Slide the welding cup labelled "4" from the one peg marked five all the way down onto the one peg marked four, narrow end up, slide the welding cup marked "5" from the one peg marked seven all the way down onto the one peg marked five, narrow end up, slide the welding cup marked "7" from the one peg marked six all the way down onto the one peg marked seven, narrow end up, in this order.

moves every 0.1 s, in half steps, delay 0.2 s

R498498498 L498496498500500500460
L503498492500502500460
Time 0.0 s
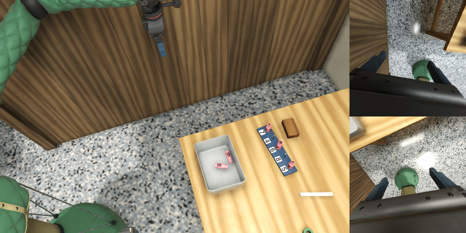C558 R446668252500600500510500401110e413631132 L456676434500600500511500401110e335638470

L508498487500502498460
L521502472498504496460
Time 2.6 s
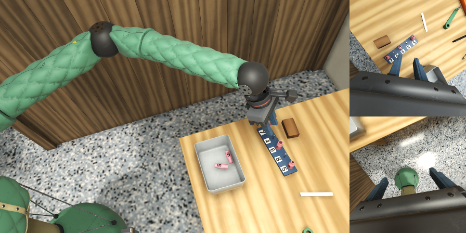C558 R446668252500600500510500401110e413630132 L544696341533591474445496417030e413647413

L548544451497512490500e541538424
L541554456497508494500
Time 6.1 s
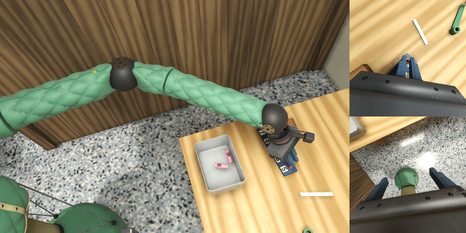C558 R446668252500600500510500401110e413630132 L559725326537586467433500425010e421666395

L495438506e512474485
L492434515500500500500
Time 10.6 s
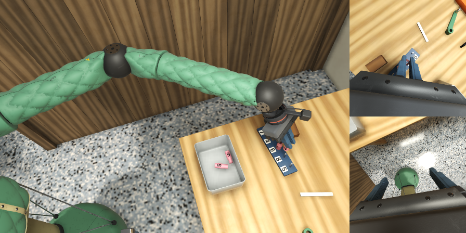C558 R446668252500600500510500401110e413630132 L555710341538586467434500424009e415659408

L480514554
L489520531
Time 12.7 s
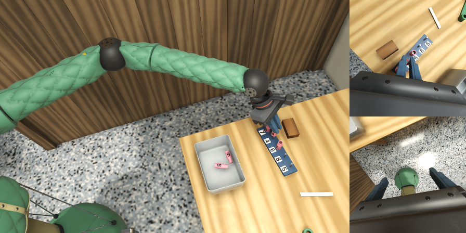C558 R446668252500600500510500401110e413630132 L550717354538586467434500425009e410663417

L498508500
L498506500
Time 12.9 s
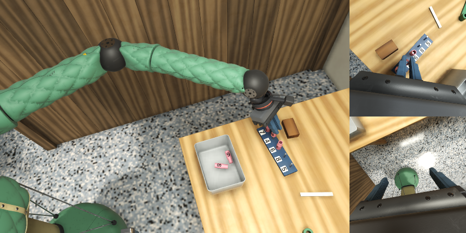C558 R446668252500600500510500401110e413630132 L550718353538586467434500425009e410663417

L498506502
L496506502
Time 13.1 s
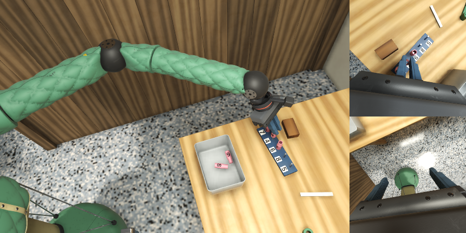C558 R446668252500600500510500401110e413630132 L550719353538586467434500425009e410664416

L496506500
L498506500
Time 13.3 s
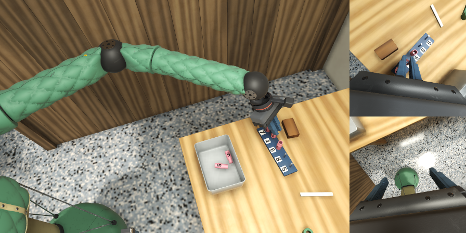C558 R446668252500600500510500401110e413630132 L550720354538586467434500425009e409665416

L498508500
L498508500
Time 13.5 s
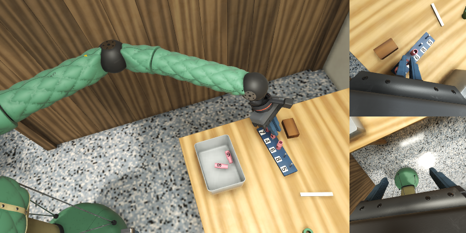C558 R446668252500600500510500401110e413630132 L550721354538586467434500425009e409665416

L498508500e515508477
L498508500
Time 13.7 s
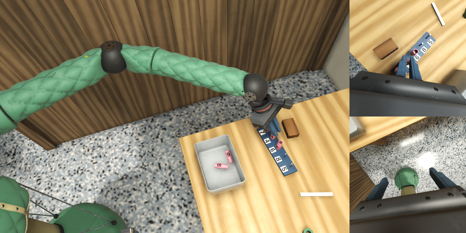C558 R446668252500600500510500401110e413630132 L550722354538586467434500425009e410666416

L496506502
L496506502
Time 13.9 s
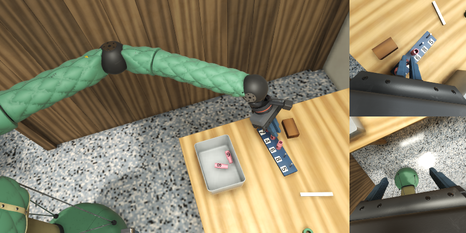C558 R446668252500600500510500401110e413630132 L550724353538586467434500425009e410666416

L498502502
L498502500
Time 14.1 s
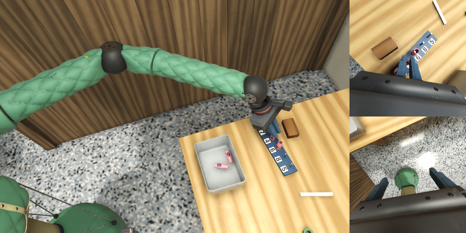C558 R446668252500600500510500401110e413630132 L550725354538586467434500425009e409666416

hold
hold
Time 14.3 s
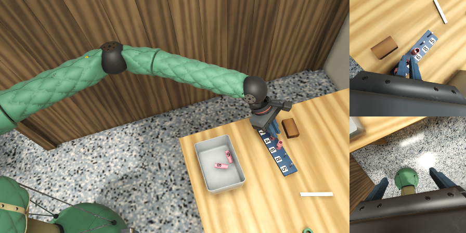C558 R446668252500600500510500401110e413630132 L550725354538586467434500425009e410667416

L498498500500500500521
hold
hold
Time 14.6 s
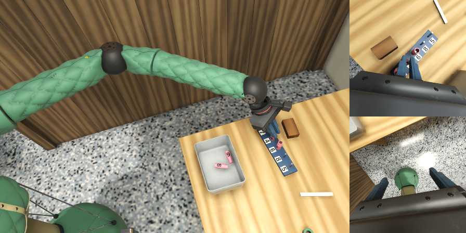C558 R446668252500600500510500401110e413630132 L550725354538586467434500425009e410667416

hold
hold
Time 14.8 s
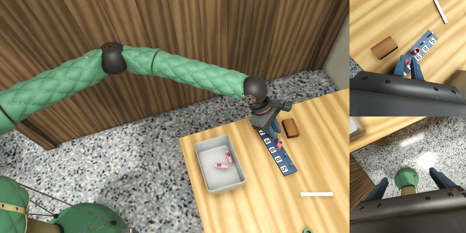C558 R446668252500600500510500401110e413630132 L550726354538586467434500425030e410667416

hold
L496492502
L496482504
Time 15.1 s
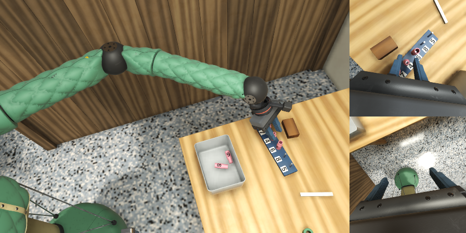C558 R446668252500600500510500401110e413630132 L550726354538586467434500425030e410667416

L492476513500502500500
L489474529
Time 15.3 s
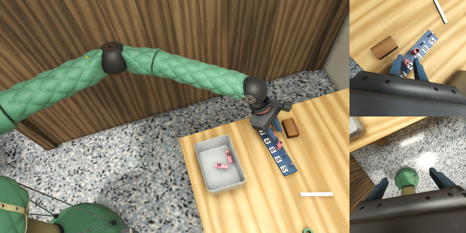C558 R446668252500600500510500401110e413630132 L550725354538586467434500425030e409666416

L485480541
L486488539
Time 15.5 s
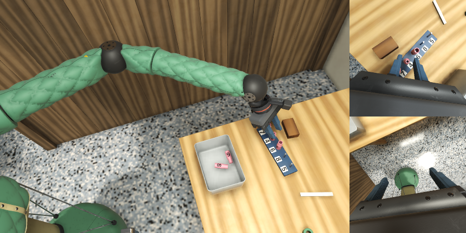C558 R446668252500600500510500401110e413630132 L549723355538586467434500425030e408665418

L489496529
L494498513
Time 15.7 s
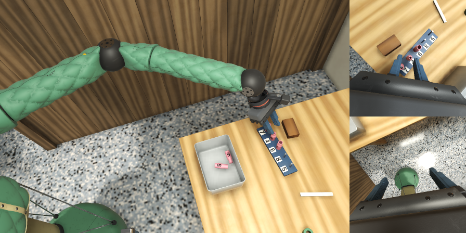C558 R446668252500600500510500401110e413630131 L548721360538586467434500425030e406665421

L497496506
L498496502
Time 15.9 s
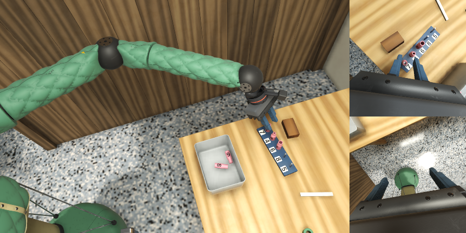C558 R446668252500600500510500401110e413630131 L547721362538586466434500425030e406665422

hold
hold
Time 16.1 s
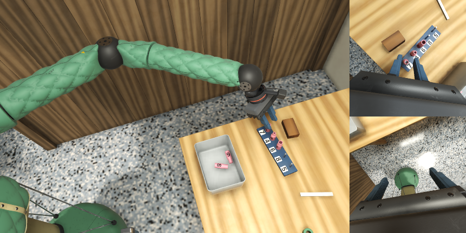C558 R446668252500600500510500401110e413630132 L547721363538586466434500425030e405665422

hold
L498504500
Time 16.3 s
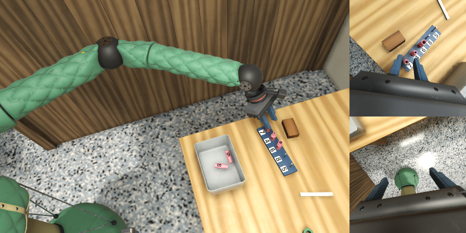C558 R446668252500600500510500401110e413630132 L547721363538586467434500425030e405665422

L498512500502500502500e517506476
L498516500
L498514500500500500476
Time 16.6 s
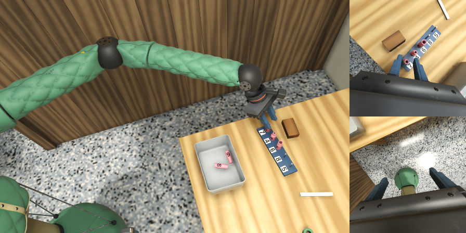C558 R446668252500600500510500401110e413630132 L547722363538586467434500425030e406666421

L498512500
L498504500
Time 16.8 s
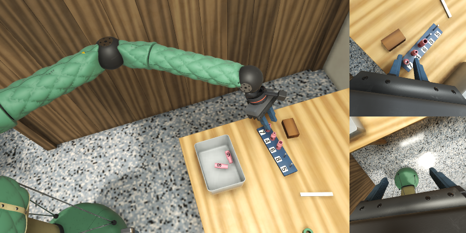C558 R446668252500600500510500401110e413630132 L547724363537587467434500425030e406666421

hold
hold
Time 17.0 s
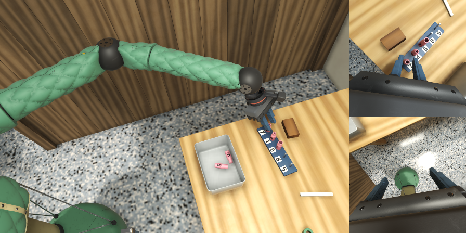C558 R446668252500600500510500401110e413630132 L547725363537587467434500425011e406667421

hold
hold
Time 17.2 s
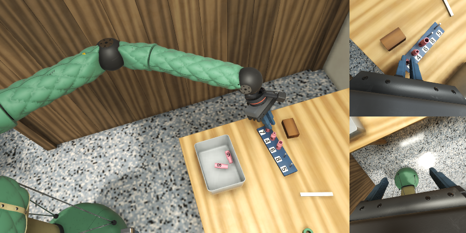C558 R446668252500600500510500401110e413630132 L547725363537587467434500425011e406667421

L498488500
L498476500
L498454500
L496440498
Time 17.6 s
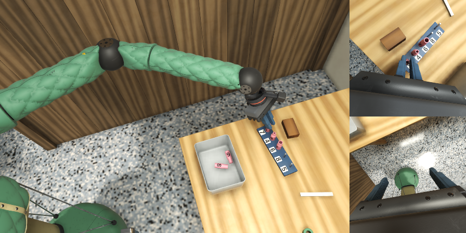C558 R446668252500600500510500401110e413630132 L547725363537587467434500425011e406666421

L501436488
L507444473e526480467
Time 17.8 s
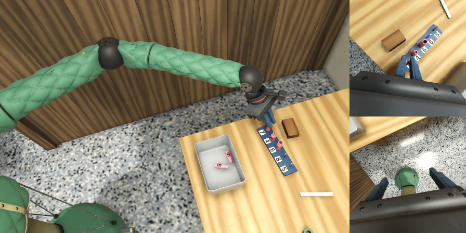C558 R446668252500600500510500401110e413630132 L547719363537587467434500425011e406664422

L514462447e538484450
L520482426e546496435
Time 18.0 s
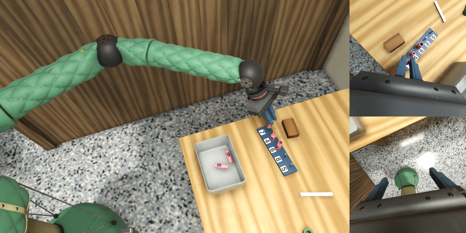C558 R446668252500600500510500401110e413630131 L548715362537587467434500425011e406662421

L526494412e551506421
L527496406e552508415
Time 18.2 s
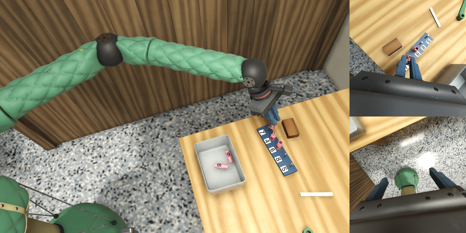C558 R446668252500600500510500401110e413630131 L549710357537587467434500425011e409659419

L524496410e550504415
L522498414
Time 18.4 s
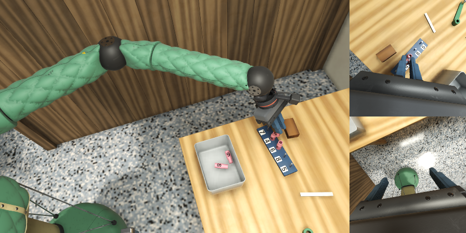C558 R446668252500600500510500401110e413630132 L553710345537587467434499425011e415659409

L520504432
L514514445
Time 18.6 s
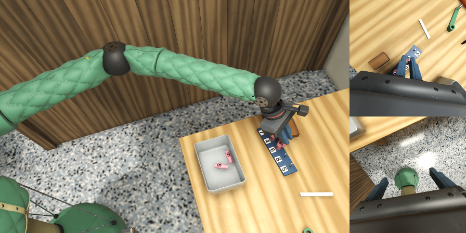C558 R446668252500600500510500401110e413630132 L556711336537587467434500425011e419658402

L507520473
R498498504 L502522486
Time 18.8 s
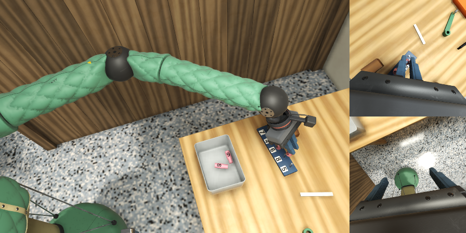C558 R446668252500600500510500401110e413630132 L558711330537587467434500425011e420659399

L498514500
L496506502
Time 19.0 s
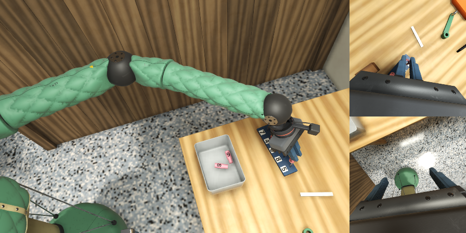C558 R446668252500600500510500401110e413630132 L559714326537587467434500425011e422661396

hold
L498496502
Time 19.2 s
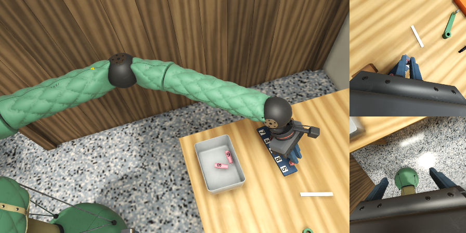C558 R446668252500600500510500401110e413630132 L559716326537587467434500425011e422662396

hold
L498496502
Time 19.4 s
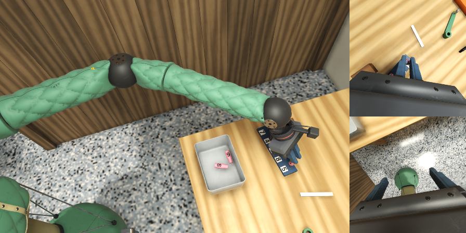C558 R446668252500600500510500401110e413630132 L559716326537587467434500425011e422662396

hold
hold
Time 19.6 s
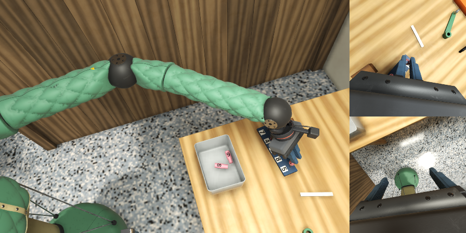C558 R446668252500600500510500401110e413630132 L559716326537587467434500425011e422662395

hold
L496496504
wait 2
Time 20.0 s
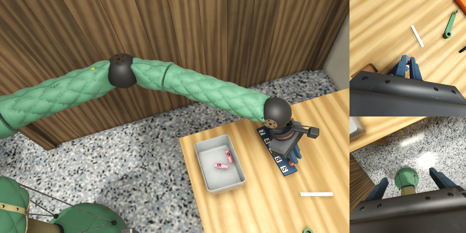C558 R446668252500600500510500401110e413630132 L559716326537587467434500425011e422662396

L498496502
hold
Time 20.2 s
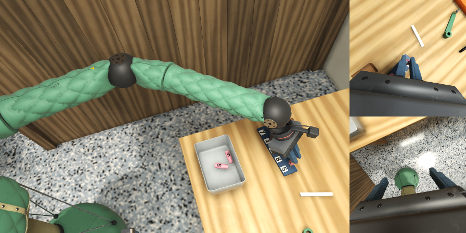C558 R446668252500600500510500401110e413630132 L559716326537587467434500425011e422662396

L498498502
L498502502
L498504502
L498506502
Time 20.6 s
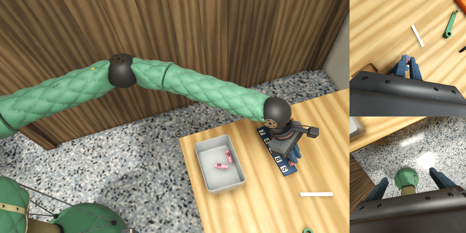C558 R446668252500600500510500401110e413630132 L559717326537587467434500425011e422662396

L498506502
L496508502
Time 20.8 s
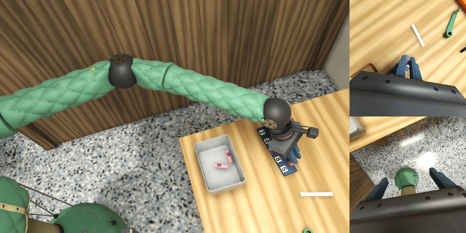C558 R446668252500600500510500401110e413630132 L559718326537587467434500425011e422663395

L496508502
L498508502
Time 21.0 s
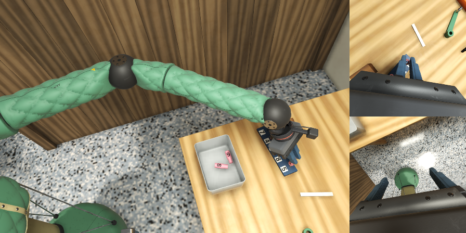C558 R446668252500600500510500401110e413630132 L559719326537587467434500425011e422663395

L498506502
L496508500
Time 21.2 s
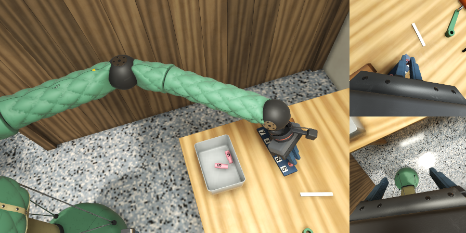C558 R446668252500600500510500401110e413630132 L559720326537587467434500425011e422664395

L496508500
L498508502
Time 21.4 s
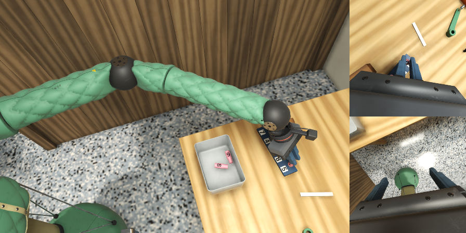C558 R446668252500600500510500401110e413630132 L559721326537587467434500425011e422665395

L498506502
L498506502e509506475
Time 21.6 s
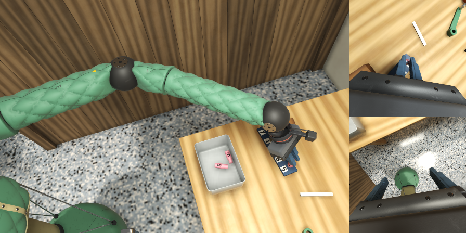C558 R446668252500600500510500401110e413630132 L559722326537587467434500425011e422665395

L498506502e509506475
L498504502e507514475
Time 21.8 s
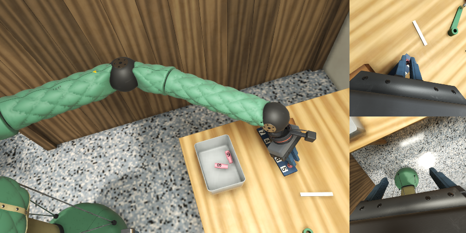C558 R446668252500600500510500401110e413630132 L559724326537587467434500425011e422665395

L496508500
L496504502
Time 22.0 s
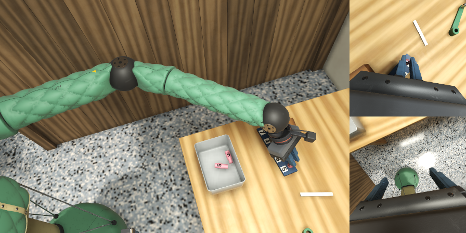C558 R446668252500600500510500401110e413630132 L559725326537587467434500425011e422665395

hold
hold
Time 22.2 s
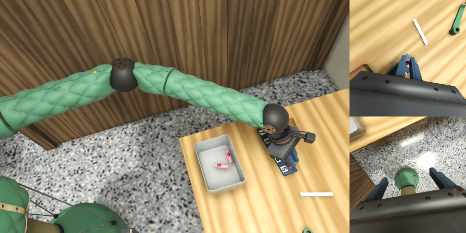C558 R446668252500600500510500401110e413630132 L559725326537587467434500425011e422666395

L498498502
hold
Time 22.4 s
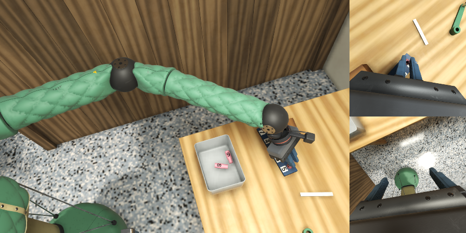C558 R446668252500600500510500401110e413630132 L559725326537587467434500425011e422666395

hold
L498498502500500500521
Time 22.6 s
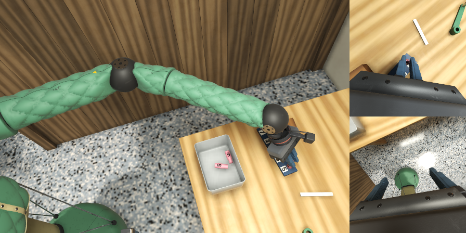C558 R446668252500600500510500401110e413630132 L559725326537587467434500425011e422666395

hold
hold
hold
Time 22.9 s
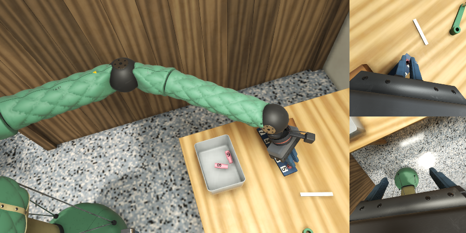C558 R446668252500600500510500401110e413630132 L559725326537587467434500425019e422666395

L496490502
L496480504
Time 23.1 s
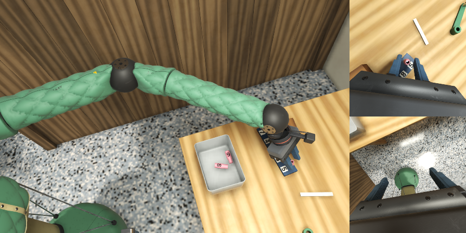C558 R446668252500600500510500401110e413630132 L559726326537587467434500425032e422666394

L492474517500498498503
L486474537
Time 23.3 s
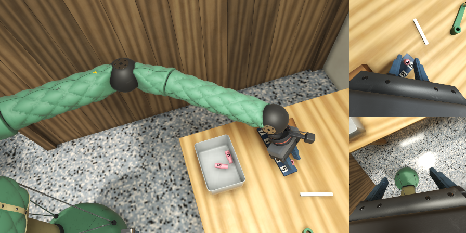C558 R446668252500600500510500401110e413630132 L559725326537587467434500425032e421666395

L479480558
L476488572e484504532
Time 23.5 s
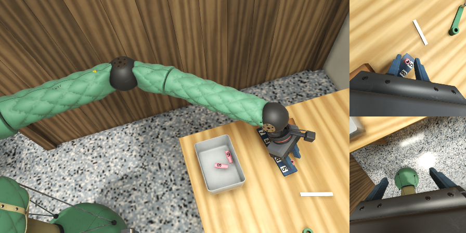C558 R446668252500600500510500401110e413630132 L558723328538587467434500425035e420665399

L476496568e485506528
L482496552
